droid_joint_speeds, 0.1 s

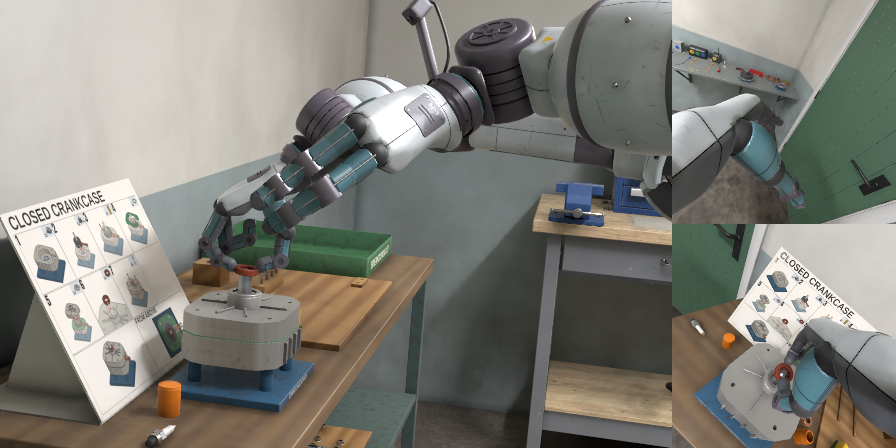R joints 118 28 -89 108 57 -75 68, 731 76 1031, 0 1 -100, 96 27 0, 15, tips 24 33 134, 26 81 135, 9 56 78. L joints 78 114 -41 138 49 -78 153, 533 590 1235, 79 4 -61, 8 -100 4, 119, tips 21 14 152, 30 -130 154, 6 -130 154. Torso joints 439. Base. Camera 272 1553 1380, 21 -96 -17, -97 -23 7

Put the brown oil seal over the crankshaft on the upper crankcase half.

[0.00, 0.00, -0.12, 0.00, -0.05, 0.09, 0.06, 1.00, 0.000, 0.000, 0.000, 0.000, 0.000, 0.000, 0.000, 0.000, 0.000, 0.00, 0.00, 0.00, 0.00, 0.00, 0.00, 0.00, 0.00, 0.000, 0.000, 0.000, 0.000, 0.000, 0.000, 0.000, 0.000, 0.000, 0.000, 0.000, 0.000, 0.00]
